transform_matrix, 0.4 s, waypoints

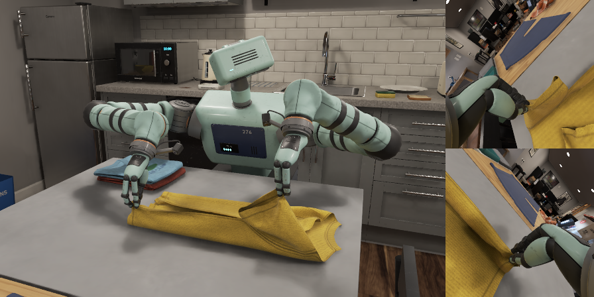R 662 -98 862, 15 0 -99, 99 6 14, 0, tips 12 30 105, 18 43 106, 2 42 106. L 663 254 942, 0 0 -100, -100 0 0, 0, tips 11 -35 103, 18 -40 105, 4 -35 103. Base. Camera 1370 388 1242, -90 -34 -28, -35 94 0
right matrix: -0.055 0.988 0.145 0.662 0.998 0.056 -0.005 -0.098 -0.013 0.145 -0.989 0.862; gripper: 0.000; thumb: 0.012 0.030 0.105; index: 0.018 0.043 0.106; middle: 0.002 0.042 0.106
left matrix: 0.000 -1.000 0.003 0.663 -1.000 0.000 0.003 0.254 -0.003 -0.003 -1.000 0.942; gripper: 0.000; thumb: 0.011 -0.035 0.103; index: 0.018 -0.040 0.105; middle: 0.004 -0.035 0.103
base: 0.000 0.000 0.000

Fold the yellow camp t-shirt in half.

right matrix: -0.054 0.980 0.194 0.654 0.998 0.056 -0.002 -0.097 -0.013 0.193 -0.981 0.862; thumb: 0.019 0.070 0.082; index: 0.014 0.016 0.089; middle: 0.005 0.029 0.098
left matrix: -0.022 -0.999 0.030 0.641 -1.000 0.023 0.004 0.254 -0.005 -0.030 -1.000 0.937; thumb: 0.018 -0.067 0.083; index: 0.015 -0.016 0.090; middle: 0.005 -0.027 0.098
